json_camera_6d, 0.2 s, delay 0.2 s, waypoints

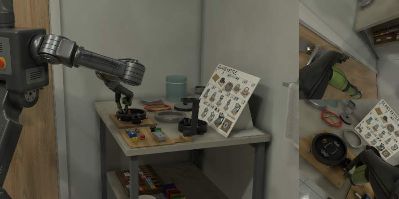R -123 49 2067, -2 97 25, 89 -10 45, 0, tips 16 35 125, 17 54 125, 6 45 63, -10 43 56, -22 42 51. L -630 -57 2328, -3 97 24, -66 16 -74, 96, tips 15 12 123, 21 -106 124, 4 -106 125, -13 -107 122, -28 -104 102. Base. Camera 623, 0 -97 -24
{"right": {"position": [-0.123, 0.049, 2.067], "rotation": [-0.458, -0.226, 0.860, 0.889, -0.098, 0.448], "gripper": 0.000, "thumb": [0.016, 0.035, 0.125], "index": [0.017, 0.054, 0.125], "middle": [0.006, 0.045, 0.063], "ring": [-0.010, 0.043, 0.056], "little": [-0.022, 0.042, 0.051]}, "left": {"position": [-0.630, -0.057, 2.328], "rotation": [0.754, 0.173, -0.634, -0.656, 0.162, -0.737], "gripper": 0.096, "thumb": [0.015, 0.012, 0.123], "index": [0.021, -0.106, 0.124], "middle": [0.004, -0.106, 0.125], "ring": [-0.013, -0.107, 0.122], "little": [-0.028, -0.104, 0.102]}, "base": [0.000, 0.000, 0.000]}

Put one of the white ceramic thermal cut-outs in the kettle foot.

{"right": {"position": [-0.124, 0.049, 2.066], "rotation": [-0.458, -0.227, 0.860, 0.889, -0.098, 0.448], "gripper": 0.000, "thumb": [0.018, 0.047, 0.120], "index": [0.018, 0.043, 0.121], "middle": [0.006, 0.045, 0.063], "ring": [-0.011, 0.042, 0.056], "little": [-0.021, 0.041, 0.051]}, "left": {"position": [-0.630, -0.057, 2.328], "rotation": [0.754, 0.174, -0.634, -0.656, 0.163, -0.737], "gripper": 0.096, "thumb": [0.015, 0.012, 0.123], "index": [0.021, -0.106, 0.124], "middle": [0.004, -0.106, 0.125], "ring": [-0.013, -0.107, 0.122], "little": [-0.028, -0.104, 0.102]}, "base": [-0.001, 0.004, 0.023]}
